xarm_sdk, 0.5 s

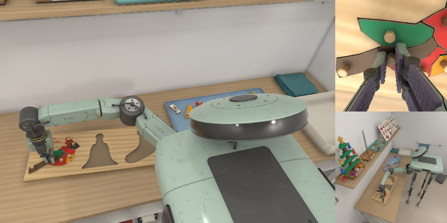R 525 561 36, 0 0 -100, 10 -99 0, 11. Base. Camera -183 288 976, 66 -22 -72, -26 -96 6
arm.set_servo_cartesian([525.0, 560.8, 36.3, 180.0, 0.0, 5.8])
arm.set_gripper_position(80)
base.move(0.0, 0.0, 0.0)

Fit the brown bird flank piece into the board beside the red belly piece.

arm.set_servo_cartesian([525.0, 560.8, 36.2, 180.0, -0.1, 5.9])
arm.set_gripper_position(186)
